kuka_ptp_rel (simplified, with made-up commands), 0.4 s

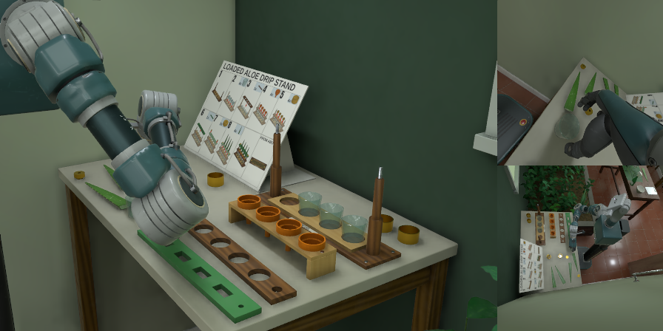R joints 26 37 -62 134 54 -73 -19, 256 44 88, 0 -1 -100, -10 100 -1, 74, tips 15 2 124, 24 91 126, 6 92 126, -10 41 66, -22 39 59. Torso joints 770. Base. Camera -91 -1174 595, 43 83 -35, 89 -46 1

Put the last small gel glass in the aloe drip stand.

PTP_REL {A1 -0.34, A2 -0.15, A3 -0.65, A4 -0.72, A5 -0.52, A6 0.50, A7 -0.95}
GRIP(74.3)
